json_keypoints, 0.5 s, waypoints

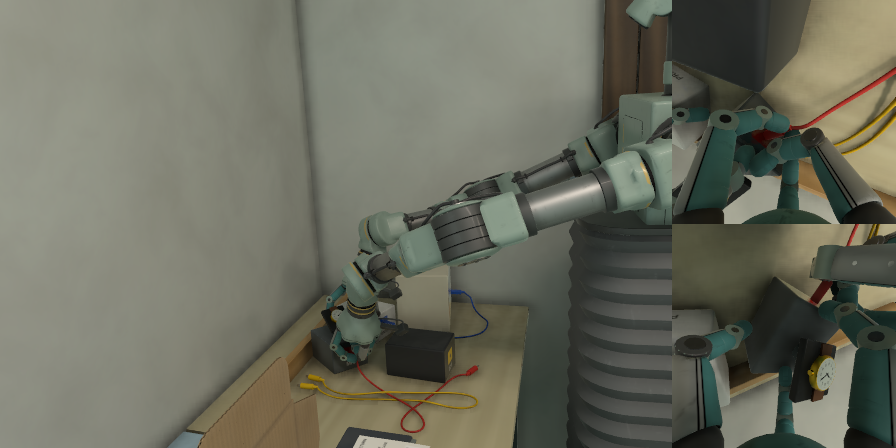R 685 -20 74, 32 30 -90, 65 63 44, 84, tips 0 -49 147, 60 14 146, -33 21 145. L 648 58 34, 22 -31 -93, -52 77 -38, 15, tips 0 -25 99, 11 4 128, -7 6 127. Base. Camera 337 1174 625, 28 -93 -24, -96 -26 -8
{"right": {"points": [646.9, -55.5, 182.3, 651.4, -52.2, 51.7, 718.4, 12.8, 96.8], "thumb": [0.0, -48.6, 146.7], "index": [59.7, 13.7, 145.5], "middle": [-33.4, 21.3, 145.3]}, "left": {"points": [622.2, 95.5, 145.1, 639.2, 71.9, 27.4, 657.3, 45.1, 40.5], "thumb": [0.0, -25.4, 99.3], "index": [10.8, 3.6, 128.4], "middle": [-7.4, 6.1, 127.3]}, "base": [0.0, 0.0, 0.000]}

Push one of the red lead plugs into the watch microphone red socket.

{"right": {"points": [646.8, -53.5, 173.5, 652.9, -47.7, 45.7, 710.8, 9.7, 82.4], "thumb": [0.0, -48.0, 146.3], "index": [44.5, 21.0, 146.5], "middle": [-38.5, 15.0, 147.1]}, "left": {"points": [622.3, 93.7, 146.6, 642.4, 64.8, 31.5, 653.1, 49.1, 39.1], "thumb": [0.0, -27.6, 100.6], "index": [4.8, 1.6, 126.4], "middle": [-3.4, 5.1, 125.3]}, "base": [-0.1, 0.1, 0.000]}
